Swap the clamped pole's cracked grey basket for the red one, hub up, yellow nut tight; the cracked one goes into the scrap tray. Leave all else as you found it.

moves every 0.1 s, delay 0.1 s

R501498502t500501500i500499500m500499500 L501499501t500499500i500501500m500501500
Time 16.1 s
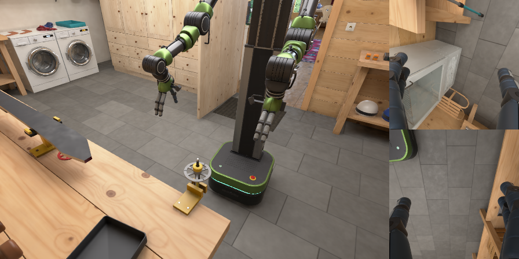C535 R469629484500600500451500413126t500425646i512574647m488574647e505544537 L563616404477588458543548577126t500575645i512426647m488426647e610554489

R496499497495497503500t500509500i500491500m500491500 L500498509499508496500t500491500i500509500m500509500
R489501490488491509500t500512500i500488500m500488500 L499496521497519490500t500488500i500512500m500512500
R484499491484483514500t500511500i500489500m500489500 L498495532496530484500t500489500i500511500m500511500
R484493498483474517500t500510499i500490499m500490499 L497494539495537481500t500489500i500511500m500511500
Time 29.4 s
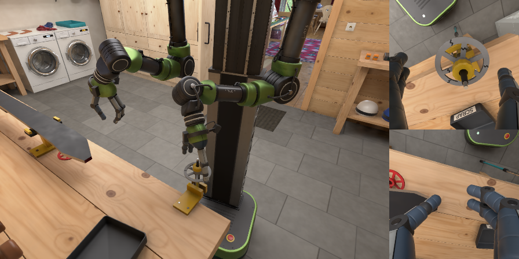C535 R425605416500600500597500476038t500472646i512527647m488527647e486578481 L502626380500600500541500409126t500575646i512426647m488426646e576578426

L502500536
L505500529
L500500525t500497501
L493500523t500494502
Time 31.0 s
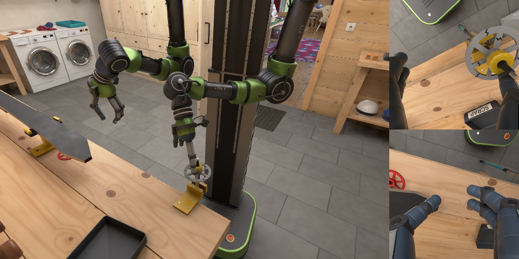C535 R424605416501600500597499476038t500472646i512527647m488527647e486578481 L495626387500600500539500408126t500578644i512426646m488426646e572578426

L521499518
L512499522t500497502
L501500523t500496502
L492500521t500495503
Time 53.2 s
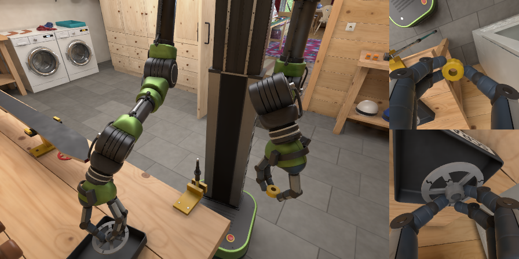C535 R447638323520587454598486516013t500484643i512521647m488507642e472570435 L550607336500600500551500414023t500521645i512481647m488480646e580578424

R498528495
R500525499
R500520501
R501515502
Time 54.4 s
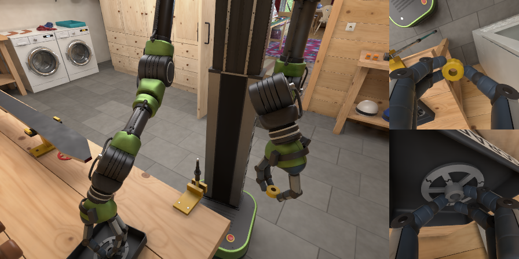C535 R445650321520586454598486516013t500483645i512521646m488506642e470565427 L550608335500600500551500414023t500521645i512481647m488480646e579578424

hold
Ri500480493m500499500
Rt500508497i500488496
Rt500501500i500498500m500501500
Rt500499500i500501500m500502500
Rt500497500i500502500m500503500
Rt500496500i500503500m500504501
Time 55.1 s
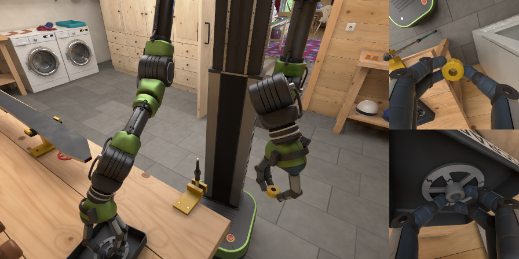C535 R445650321520587454598486516016t500482645i512523647m488506642e470565427 L550608335500600500551500414023t500521645i512481647m488480646e580578424

Rt500493500i500506500m500510502
Rt500492500i500507500m500515503
Ri500503500m500515503
Rt500495501i500499500m500511503
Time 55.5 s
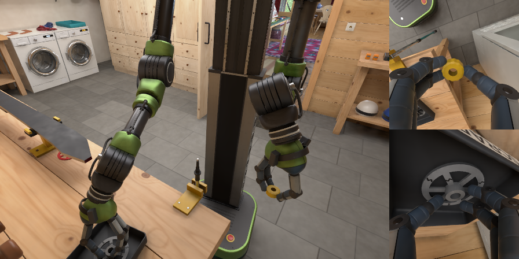C535 R446650321520586454598486516033t500474645i512529647m488520645e470565427 L550608335500600500551500414023t500521645i512481647m488480646e580578424

Rt500496501i500498500m500507502
R500496501t500496501
R500486501m500502500
R500473504
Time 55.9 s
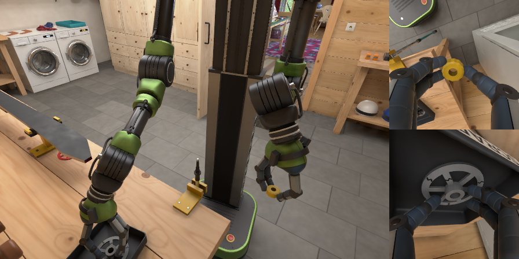C535 R446650321520587454598486516039t500471646i512527647m488526647e470565427 L550608335500600500551500414023t500521645i512481647m488480646e580578424

R498459511t500501500
R495457525500501501500t500502500
R490466546500503500500
R485480565500505500500
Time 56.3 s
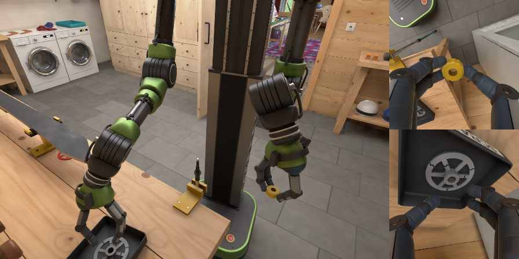C535 R445638325519587454598486515039t500471646i512527647m488527647e472569434 L550608335500600500551500414023t500521645i512481647m488480646e580578424

R482491576500505500500
R481495580500505500500 L500499501
R481497581500505500500
R481498581500506500500
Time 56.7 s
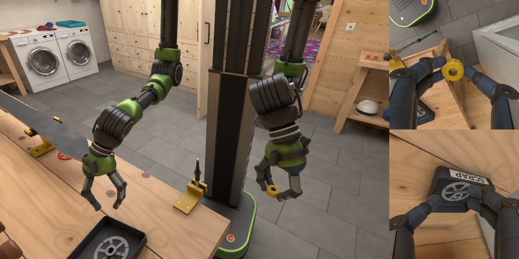C535 R439634349516587453599486509038t500472646i512527647m488527647e475576455 L550607336500600500551500414023t500521645i512481647m488480646e580578424

R481498581500506500500
R482497581500506500500
R482497581500506500500
R482497580500506500500
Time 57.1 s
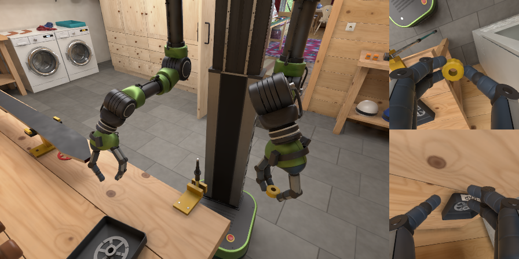C535 R432633379513586451599486502038t500472646i512527647m488527647e485578481 L550607335500600500551500414023t500521645i512481647m488480646e579578424

R482497580500506500500
R479498578500506500500
R472499574501506500500
R461500568501506501500
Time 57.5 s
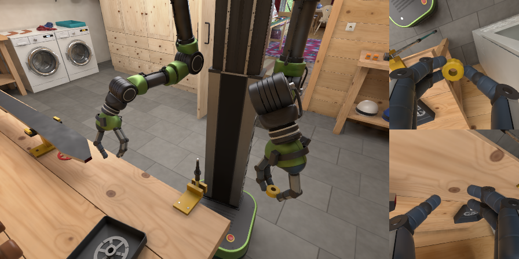C535 R426633401511586450599486496038t500472646i512527647m488527647e496576490 L550607336500600500551500414023t500521645i512481647m488480646e579578424

R449501559501506501500
R440503552500505501500
R435503546500505500500
R436504543501505500500
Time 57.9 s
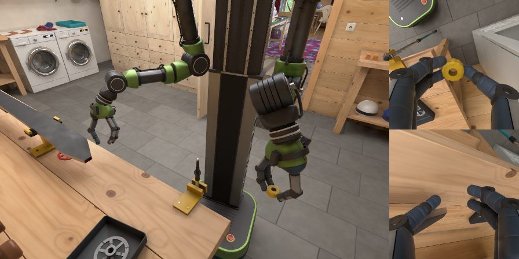C535 R407633422507586450598486490038t500472646i512527647m488527647e500576481 L550608335500600500551500414023t500521645i512481647m488480646e579578423

R440503540501505501500
R447503537501505501500
R453501533501504501500
R460501528501504500500
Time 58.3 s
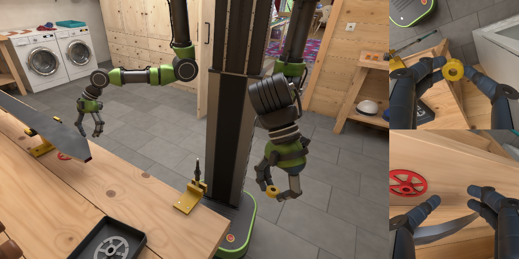C535 R391634433505586450598486485038t500472646i512527647m488527647e492578476 L550607335500600500551500414023t500521645i512481647m488480646e579578424

R467501523
R475501518500502500500
R485500511
R493499506500501501500 Lt500492498i500507497
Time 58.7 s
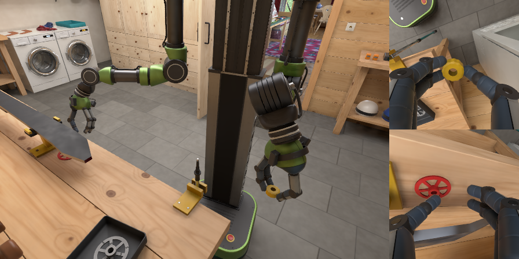C535 R379635441503586450597486482038t500472646i512527647m488527647e480578473 L550607335500600500551500414023t500521645i512481647m488480646e579578424

hold
hold
hold
hold
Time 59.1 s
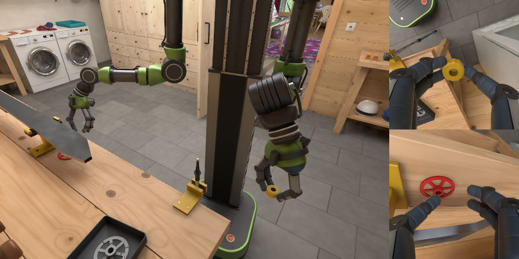C535 R379635442503586450597486481038t500472646i512527647m488527647e480578473 L550607335500600500551500414023t500521645i512481646m488481646e579578424

hold
hold
R502500500
Lt500491497i500505498
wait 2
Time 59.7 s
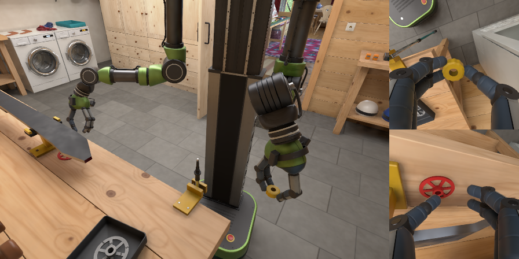C535 R379635441503586450597486481038t500472646i512527647m488527647e481578473 L550607335500600500551500414023t500521645i512481646m488481646e579578424

R502509494
R502520488
R503528482
R503530481
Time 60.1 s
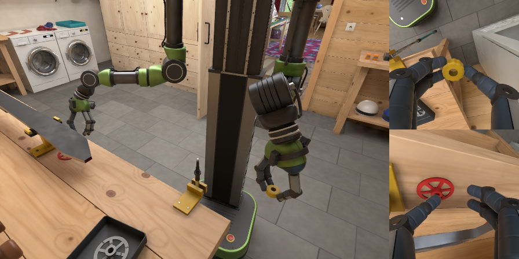C535 R379640438503587450597486481038t500472646i512527647m488527647e480578473 L550607335500600500551500414023t500521645i512481646m488481646e579578424

R503528483
R502524486
R502519491
R501514496
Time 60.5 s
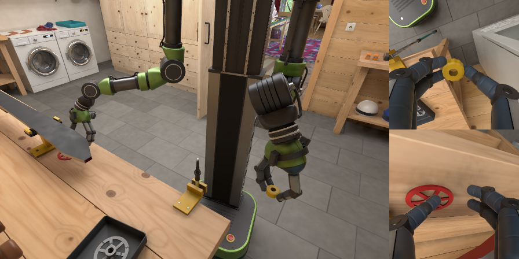C535 R380649433503586450597486481038t500472646i512527647m488527647e478578473 L550607335500600500551500414023t500521645i512481646m488481646e579578424

R501509499
R501504501
R504501504
R508501509
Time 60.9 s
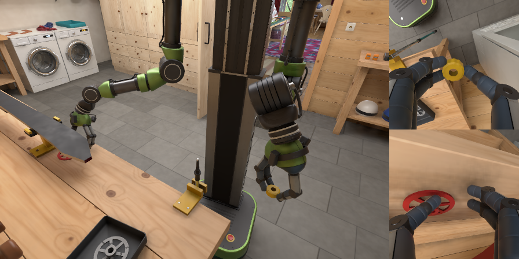C535 R380651433502586450597487481038t500472646i512527647m488527647e478578473 L550607335500600500551500414023t500521645i512481646m488481646e579578424

R512501514
R515501518
R517501521
R517501521
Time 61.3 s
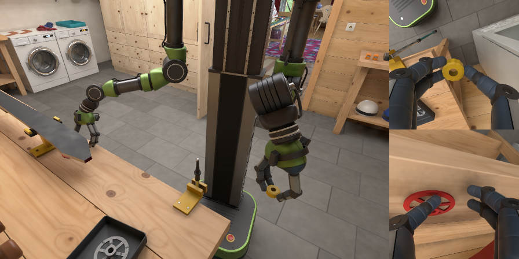C535 R383651437502586450597487481038t500472646i512527647m488527647e481578473 L550608335500600500551500414023t500521645i512481646m488481646e579578424

R515501519
R513501516
hold
R505499506t500499500
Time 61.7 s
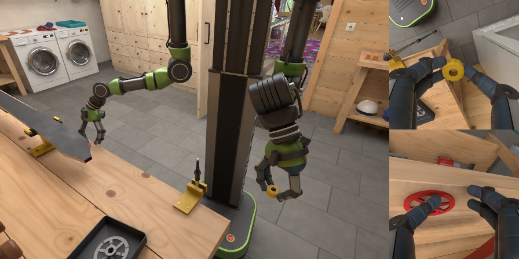C535 R387651442502586450597487481038t500472646i512527647m488527647e487578474 L550607335500600500551500414023t500521645i512481646m488481646e579578424

R502494503
R498487502
R488481500
R479480499
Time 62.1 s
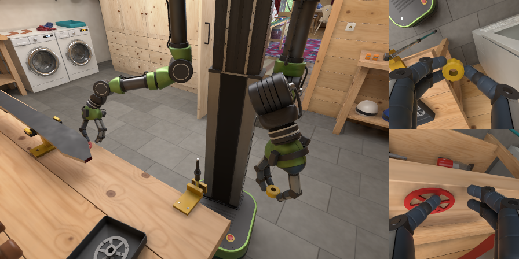C535 R387649443502586450597486481039t500471646i512527647m488527647e487578474 L550607335500600500551500414023t500521645i512481646m488481646e579578424

R474482498t500501500
R474485498 Lt500491497i500505499
R476487499
R480489499
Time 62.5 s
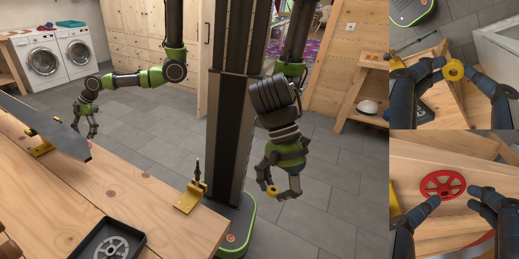C535 R378643442503586450597486481038t500472646i512527647m488527647e479578473 L550607335500600500551500414023t500521645i512481646m488481646e579578424

R488493500
R495496500
hold
hold
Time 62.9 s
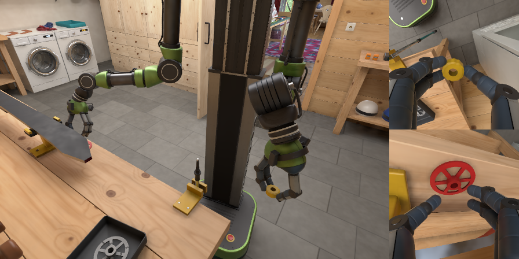C535 R375641442503586450597486481038t500472646i512527647m488527647e476578473 L550607335500600500551500414023t500521645i512481646m488481646e579578424

hold
R501508495
R502516489
R502522486
R502522486
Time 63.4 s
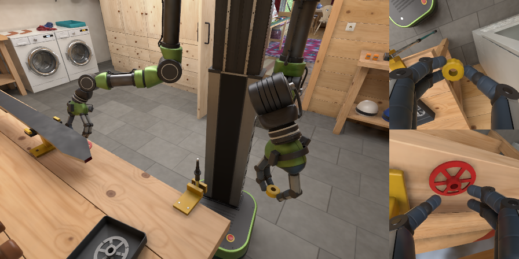C535 R375643441503586450597486481038t500472646i512527647m488527647e476578473 L550607336500600500551500414023t500521645i512481646m488481646e579578424

R502519489
R502516491
R502510495
hold
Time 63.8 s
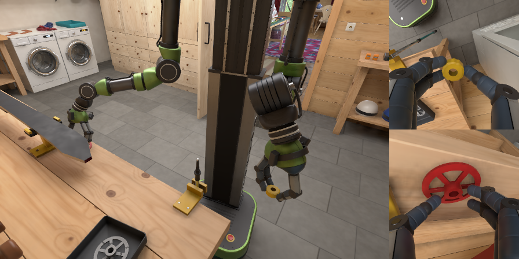C535 R375650436503586450597486481038t500472646i512527647m488527647e474578472 L550607335500600500551500414023t500521645i512481646m488481646e579578424

Rt500499500
hold
hold
Rt500504500i500496500m500496500
Rt500511500i500488500m500488500
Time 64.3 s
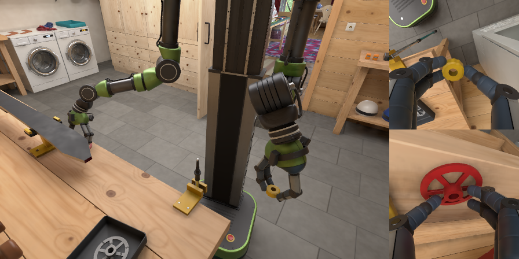C535 R375651436502586450597487481037t500472645i512527647m488527647e474578472 L550607336500600500551500414023t500521645i512481646m488481646e579578424

Rt500504499i500497499m500497499
Rt500510497i500492498m500492498
Rt500516494i500488496m500488496
Rt500511497i500490498m500491498
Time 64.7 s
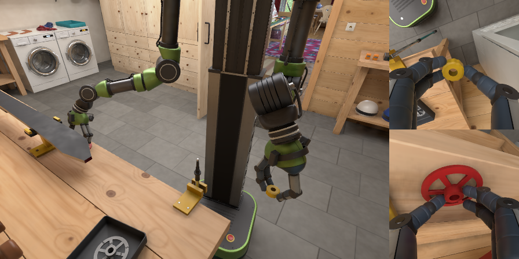C535 R375652436502586450597486481022t500480644i512520646m488519645e474578472 L550607335500600500551500414023t500521645i512481646m488481646e579578424

R502498500t500504499i500494499m500498500
R509493497t500503500i500491498m500502501
R518487492t500502500i500492498m500503501
R531482486t500504499i500491497m500501500
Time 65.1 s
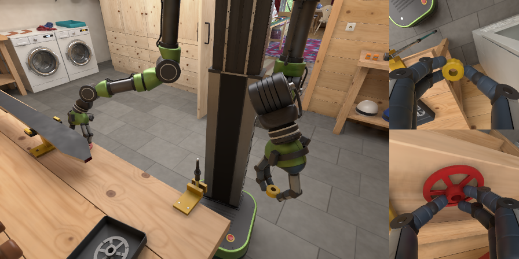C535 R376651435503586450597486481018t500482644i512521646m488513644e474578472 L550607335500600500551500414023t500521645i512481646m488481646e579578424

R543482480500499500500i500492498
R554486474500498500500m500499500
R561491470500497500500t500507498i500491498m500498500
R565495467t500509497i500489497m500497499
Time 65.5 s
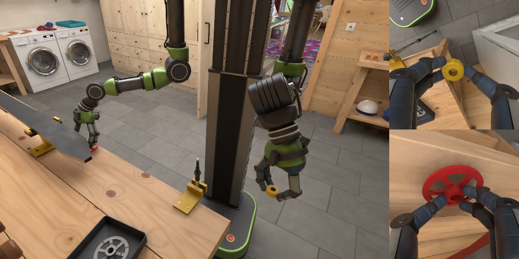C535 R388646429503587450597487482018t500482645i512520646m488514645e486578475 L550607335500600500551500414023t500521645i512481646m488481646e579578424

R566496466499497500500t500507498i500490497m500499500
R566497466499497500500t500508497i500488496m500498499
R566497466499497500500t500509497i500487496m500498500
R566497467499497499500t500511496i500485495m500496499
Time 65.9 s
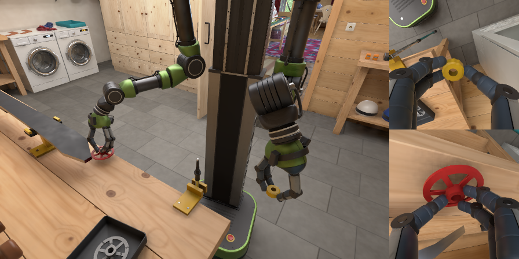C535 R409645418504587451598487485017t500483644i512521647m488512644e499576483 L550607335500600500551500414023t500521645i512481646m488481646e579578424

R566497467499497499500t500512495i500484494m500495498
R566497466499497499500t500513495i500483494
R566496466499497500500t500513495i500482494m500494498
R566493467499497499500
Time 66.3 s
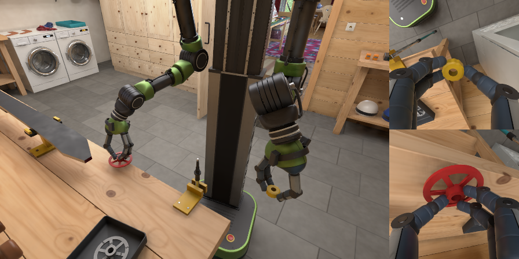C535 R431644406506587451598487488015t500484644i512521647m488511644e500574495 L550607335500600500551500414023t500521645i512481646m488481646e579578424

R564486468499497499500
R561474472499497499500
R557463476500497499500
R554454479500496499500
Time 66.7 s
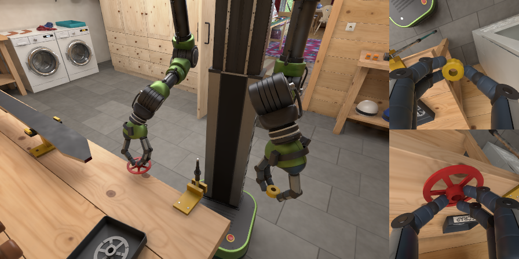C535 R452640395507587451599487491015t500484644i512521647m488510644e490573503 L550607335500600500551500414023t500521645i512481646m488481646e579578423

R553450480
R553449481500496499500
R553449481
R553453481500497499500
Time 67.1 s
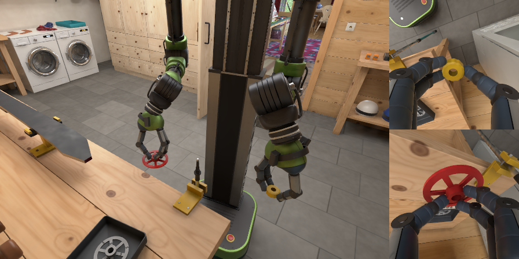C535 R471622388509587451599487495015t500484644i512521647m488510644e479575499 L550607335500600500551500414023t500521645i512481646m488481646e579578423

R553459480500497499500
R553472481500497499500
R552485482501497499500
R547495484i500481493
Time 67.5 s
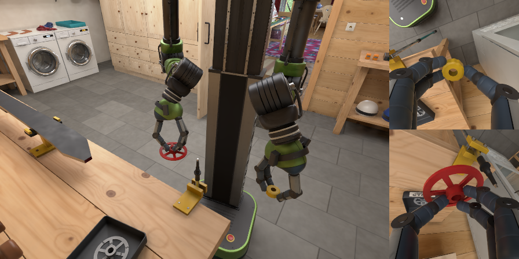C535 R486611382510586450599487497015t500484644i512521647m488510644e476577491 L550608335500600500551500414023t500521645i512481646m488481646e579578423

R541499486501498499500
R534500488500498499500t500510497i500483494m500496498
R527501491t500507498i500485495m500498499
R517501495
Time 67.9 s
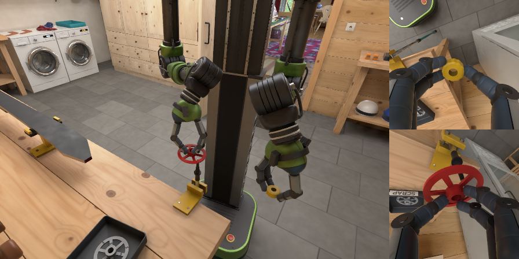C535 R502610376511587451599487499015t500484644i512521647m488510644e478578479 L550608335500600500551500414023t500521645i512481646m488481646e579578424

hold
hold
hold
R500499501
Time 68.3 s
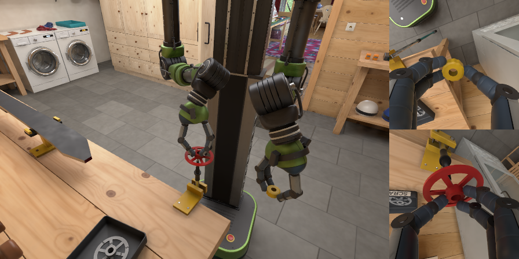C535 R505610375512587451599486500015t500483644i512521647m488510644e479578478 L550608335500600500551500414023t500521645i512481646m488481646e579578424

hold
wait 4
R498505503
R498512504
R498519504
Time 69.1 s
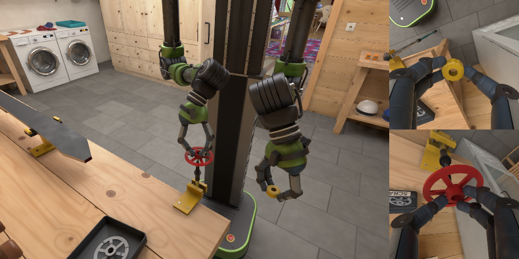C535 R504611375512587451599486500015t500483644i512521647m488510644e479578478 L550608335500600500551500414023t500521645i512481646m488481646e579578424

R499521502
R499522501
R500523501 Lt500490497i500504499m500509497
R500524502
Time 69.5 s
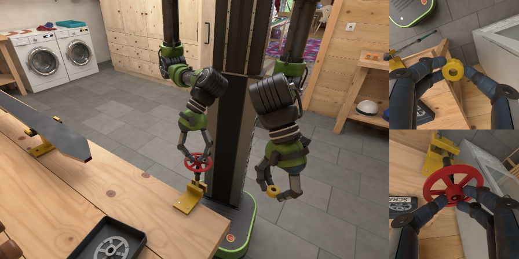C535 R504618375512587451599486500015t500483644i512521647m488510644e478578480 L550607335500600500551500414023t500521645i512481646m488481646e579578424

R500523501
R500521502
R500517501
R500511502
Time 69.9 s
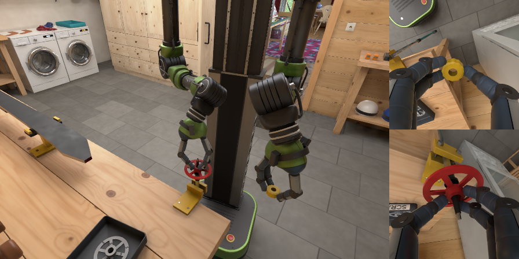C535 R504626375512587451599486500015t500483645i512520647m488510644e478578481 L550607335500600500551500414023t500520645i512480646m488480646e579578424

hold
hold
hold
Rt500506498i500489496m500499499
Rt500502499i500496499m500499500
